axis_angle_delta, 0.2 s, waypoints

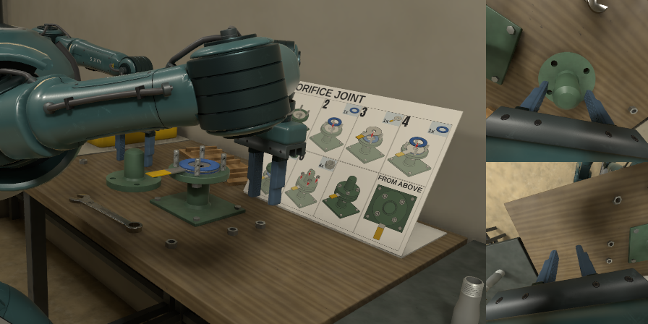R 416 -207 140, 0 -1 -100, -34 94 -1, 34. L 315 276 63, 0 0 -100, -64 77 0, 70. Base. Camera 53 -894 412, 41 87 -28, 91 -40 8

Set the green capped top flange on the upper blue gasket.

right position: 0.0 0.0 0.0; rotation: -0.01 -0.01 -1.00 0.8
left position: 0.0 0.0 -0.8; rotation: -0.03 -0.16 0.99 0.5
base: 0.0 0.0 0.0
